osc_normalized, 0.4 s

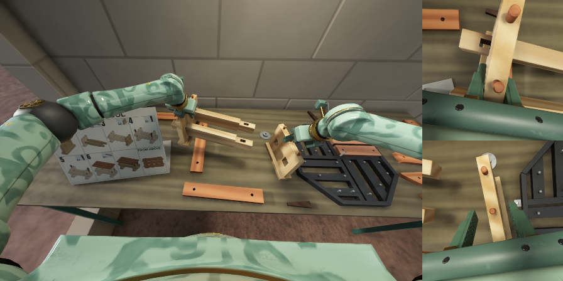R 467 -309 180, 45 6 -89, 13 -99 0, 52. L 602 116 172, 43 -11 -90, -26 -97 -1, 22. Base. Camera 120 2 616, 61 2 -80, 3 -100 0

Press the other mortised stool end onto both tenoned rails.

[0.037, 0.008, -0.250, -0.013, 0.003, -0.001, 0.06, 0.000, 0.000, 0.000, 0.000, 0.000, 0.000, 0.79, 0.000, 0.000, 0.000]
